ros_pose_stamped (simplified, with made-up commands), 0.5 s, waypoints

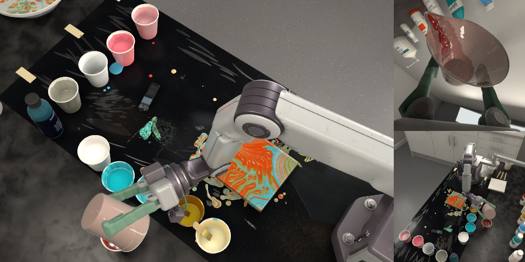R 464 323 205, 41 91 2, -67 29 68, 75. Camera 219 381 954, 26 -34 -90, -80 -61 0
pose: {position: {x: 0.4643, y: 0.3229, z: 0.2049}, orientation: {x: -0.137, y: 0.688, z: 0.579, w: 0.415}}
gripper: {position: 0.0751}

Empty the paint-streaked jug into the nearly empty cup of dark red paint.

pose: {position: {x: 0.4643, y: 0.3229, z: 0.2050}, orientation: {x: -0.136, y: 0.688, z: 0.579, w: 0.415}}
gripper: {position: 0.0730}
